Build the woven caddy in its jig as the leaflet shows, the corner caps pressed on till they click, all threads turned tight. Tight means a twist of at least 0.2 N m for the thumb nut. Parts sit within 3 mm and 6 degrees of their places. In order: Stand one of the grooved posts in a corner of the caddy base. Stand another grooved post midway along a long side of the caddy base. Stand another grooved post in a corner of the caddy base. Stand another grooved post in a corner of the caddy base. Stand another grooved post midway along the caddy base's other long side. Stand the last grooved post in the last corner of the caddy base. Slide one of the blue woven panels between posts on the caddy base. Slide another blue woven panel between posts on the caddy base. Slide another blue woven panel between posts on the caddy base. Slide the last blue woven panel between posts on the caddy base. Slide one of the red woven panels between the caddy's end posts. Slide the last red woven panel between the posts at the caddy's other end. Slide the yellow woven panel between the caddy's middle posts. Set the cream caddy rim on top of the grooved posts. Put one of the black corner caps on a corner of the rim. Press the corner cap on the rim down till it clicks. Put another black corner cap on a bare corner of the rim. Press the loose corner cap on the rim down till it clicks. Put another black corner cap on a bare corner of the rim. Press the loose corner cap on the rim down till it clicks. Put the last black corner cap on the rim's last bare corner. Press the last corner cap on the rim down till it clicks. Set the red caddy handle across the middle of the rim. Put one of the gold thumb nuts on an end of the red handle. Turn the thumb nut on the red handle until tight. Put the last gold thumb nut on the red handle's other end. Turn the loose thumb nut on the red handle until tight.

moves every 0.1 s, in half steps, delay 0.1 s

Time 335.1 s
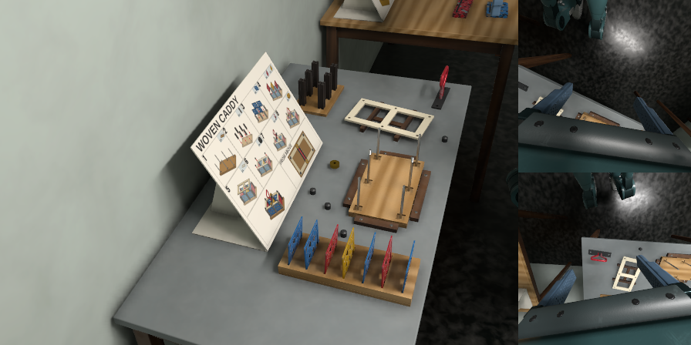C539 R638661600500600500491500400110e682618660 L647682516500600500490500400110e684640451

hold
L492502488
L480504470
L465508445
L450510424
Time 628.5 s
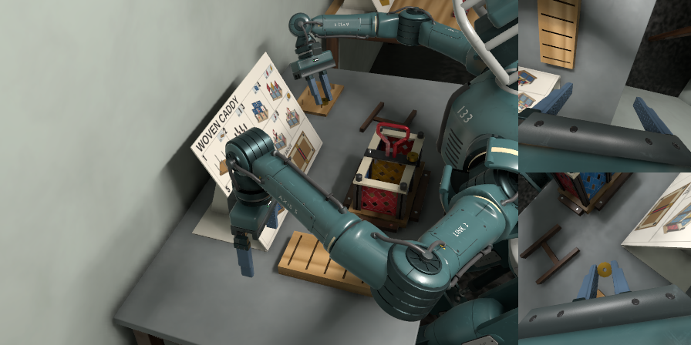C539 R533716583530584454416500445024e592672603 L486687424500600500463500407110e538651372

R535484469501460498500e502462501 Le499496502
R529486464500460500500e497460497
R522488459498460499500e491462492
R515488456498462499500e480470487
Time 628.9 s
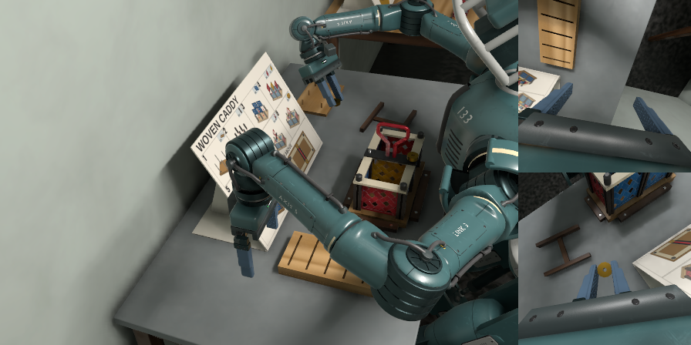C539 R540713576542584465435500424024e592664603 L486687424500600500463500407110e538651372

R510488452500462500500e475468483
R507490449500462500500e470470478
R507488449500460500500e470464474
R506490450500460500500e470472474
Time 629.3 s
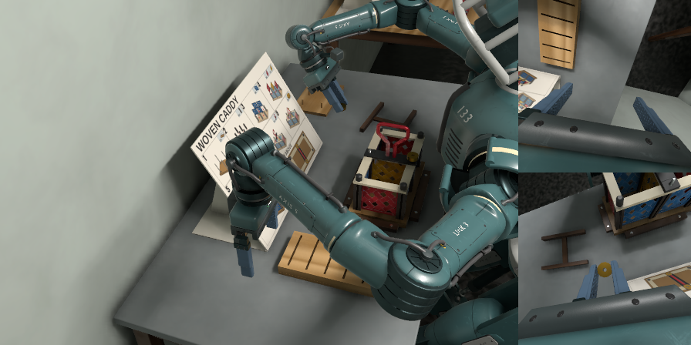C539 R541711567549583476456500410024e588659600 L486687423500600500463500407110e538650372

R504488450500462500500e469472471
R504490450500462500500e470472469
R504490450500460500500e469476467
R504490450500460500500e469484467
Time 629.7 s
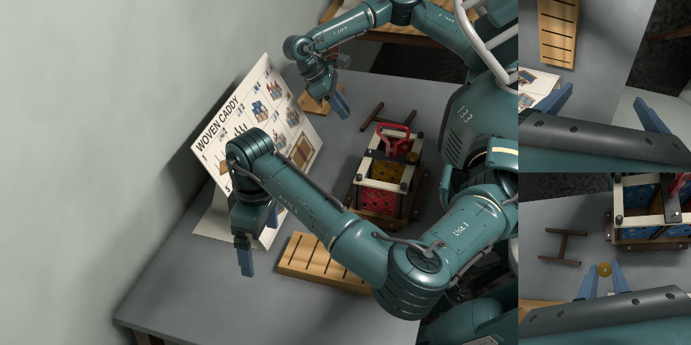C539 R543709557554584491483500401024e581653594 L486687424500600500463500407110e538650372

R504488450500462500500e469488467
R503488449500462500500e470482463
R503490449500460500500e471470457
R503492449500460500500e471470452
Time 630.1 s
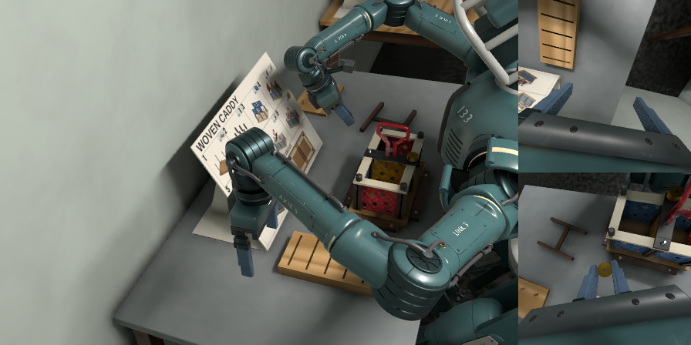C539 R543706545554583509515500401024e573648584 L486687424500600500463500407110e538650372

R502490451500462500500
R502490451498462499500
R502488451500460500500
R501488448500460500500
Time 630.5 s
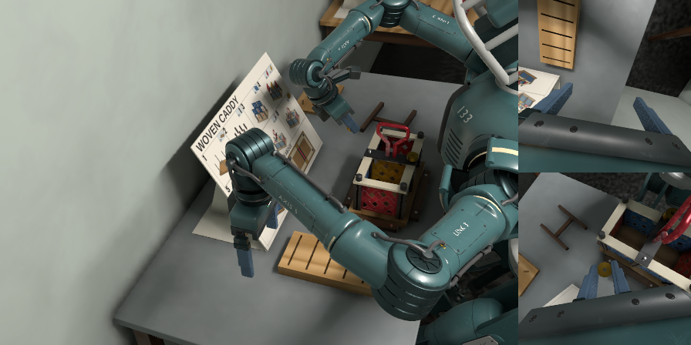C539 R544705536551583521539500408024e569645577 L486687424500600500463500407110e538650372

R500490450500462500500
R502492455500466500500
R506496461500472500500e486490463
R514504469500482500500e493492477
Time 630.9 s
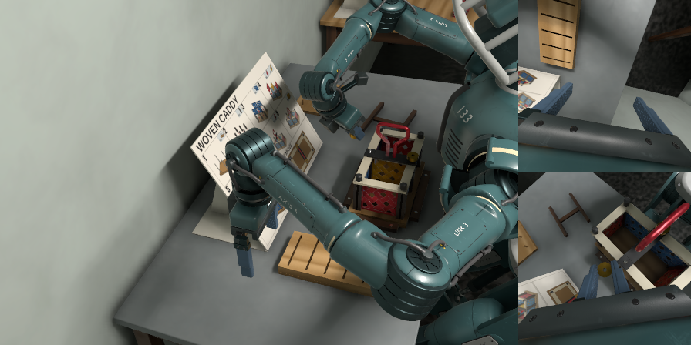C539 R544703525543583535563500423024e563644566 L486687424500600500463500407110e538650372

R521514476500490500500e495498487
R519516486
R514512493
R508506497
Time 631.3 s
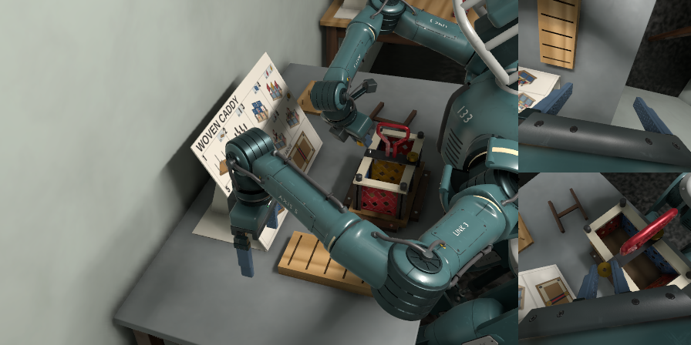C539 R548705521541583537567500426024e563644565 L486687424500600500463500407110e538650372

hold
hold
R500500500
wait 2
R511500496
R518500493
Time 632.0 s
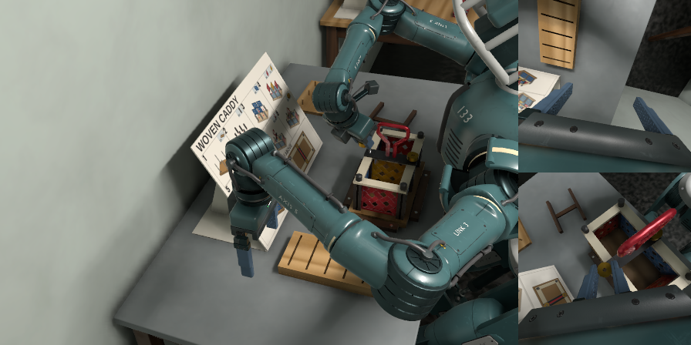C539 R549706521541583537567500425024e563644565 L486687424500600500463500407110e538650372

R518500493
R513502495501500498500
R508504497
R503506499
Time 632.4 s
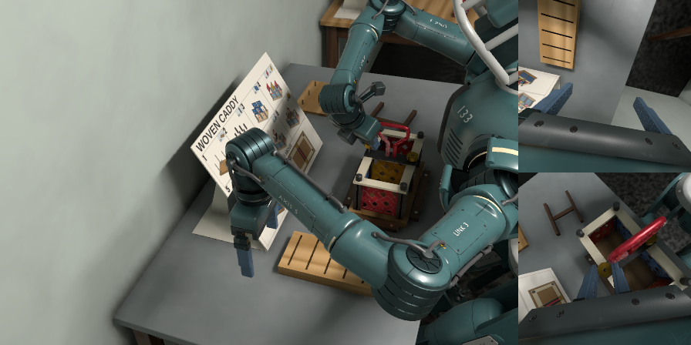C539 R552706520541583537567500425024e563644565 L486687424500600500463500407110e538650372

R500506500
hold
R500504500
R500504500
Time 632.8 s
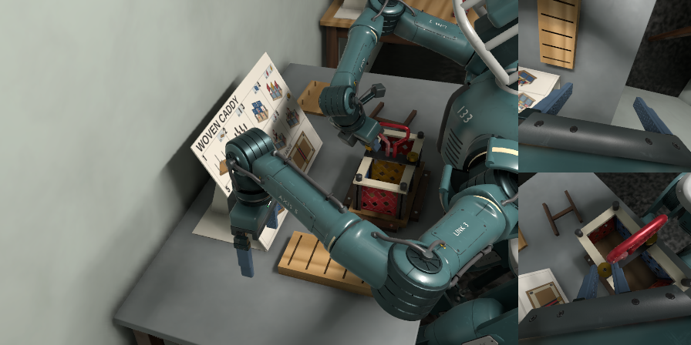C539 R552707520542583537567500425024e562644565 L486687424500600500463500407110e538650372

R500504500
R500504500
hold
hold
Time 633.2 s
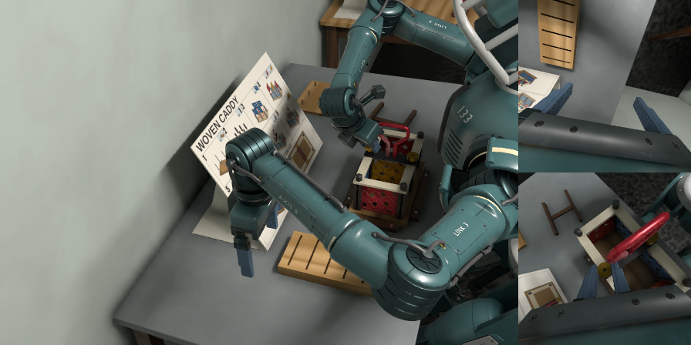C539 R552708520542583537567500425024e562645565 L486687424500600500463500407110e538650372

hold
R500502500
R500504500
R500506500
R500506500500502500509
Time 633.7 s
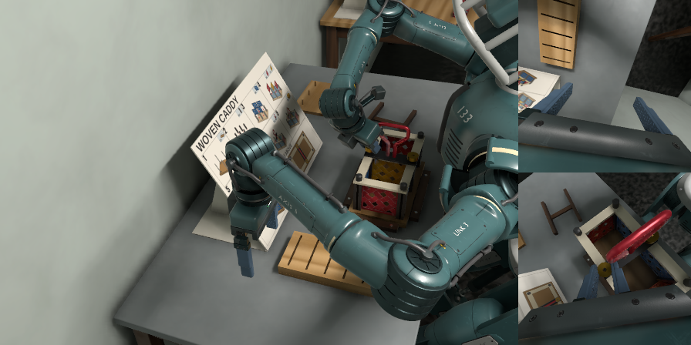C539 R552708520542583537567500425023e562645565 L486687424500600500463500407110e538650372

R500504500500510500500
R502504501500524500500
R503504499500544500500
R503504499500560500500e512502527
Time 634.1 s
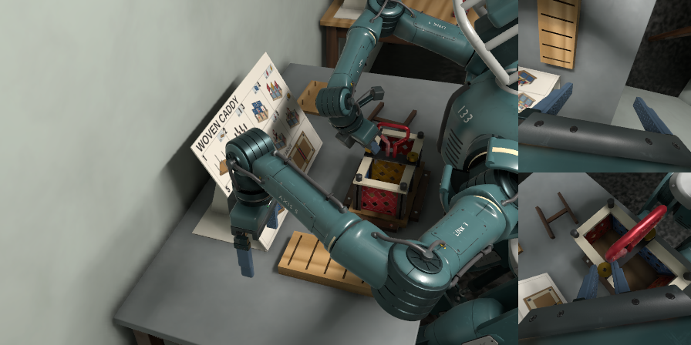C539 R552708520547583530554500416024e563646567 L486687423500600500463500407110e538650372

R503504499500572500500
R501502498500578500500
R502502496500582500500e530500550
R502502496500582500500
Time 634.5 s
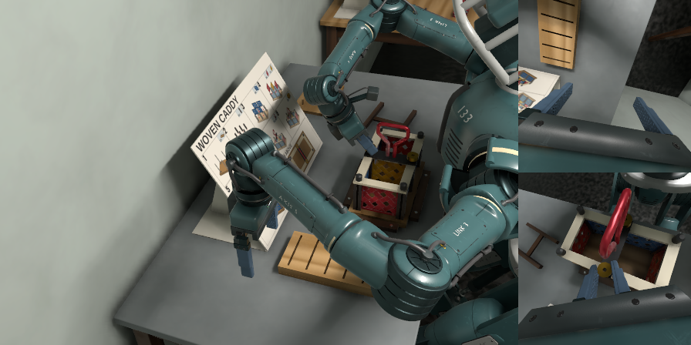C539 R552709519556583506511500401024e566647573 L486687423500600500463500407110e538650372

R501502498500580500500
R501502498500580500500e548496556
R499502497501580498500
R499500497501580498500
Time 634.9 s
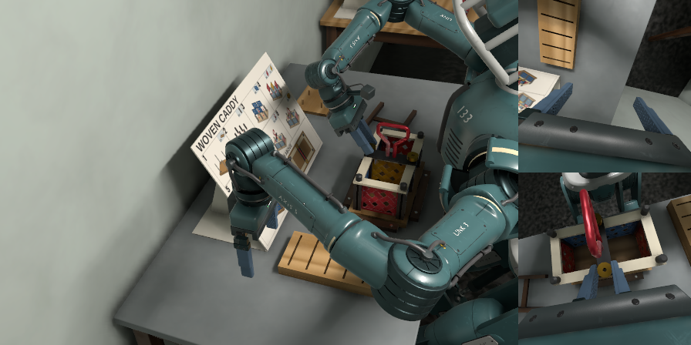C539 R552709519549583474454499411024e574646585 L486687423500600500463500407110e538650372

R499500497500580500500e562488549
R498500499500580500500
R498500499501580498500
R498500499501578498500e564476532
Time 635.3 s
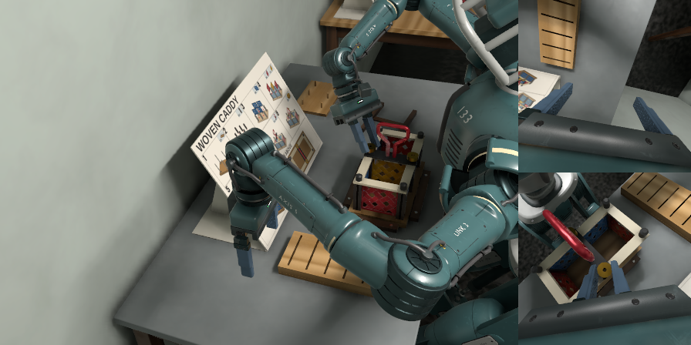C539 R552709518527583451413499451024e587644595 L486687424500600500463500407110e538650372

R498500499501574498500
R498500499501568498500
R500500500501552498500
R500500500500534500500
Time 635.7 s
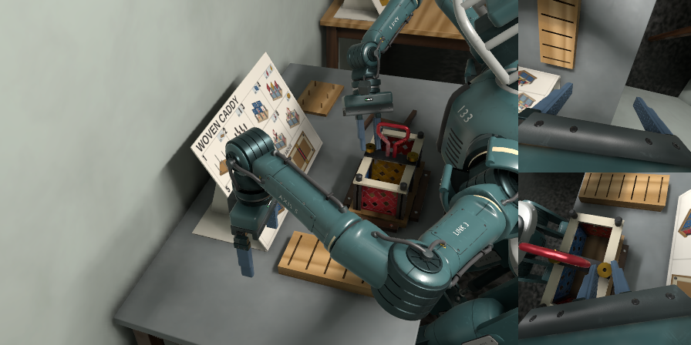C539 R551709518500583444400500500024e599639600 L486687424500600500463500407110e538650372

R500500500500518500500
hold
hold
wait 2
R502498501501498498510
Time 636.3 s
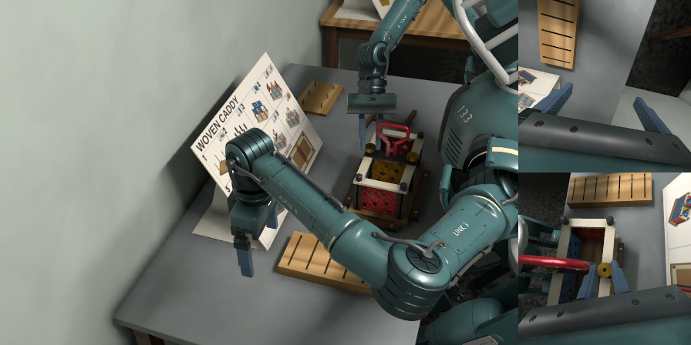C539 R551709518493583444401499512024e603636601 L486687424500600500463500407110e538650372

R502496501501496498509
R500498500500484500500
R500500500500466500500e477516497
R502500501500440500500
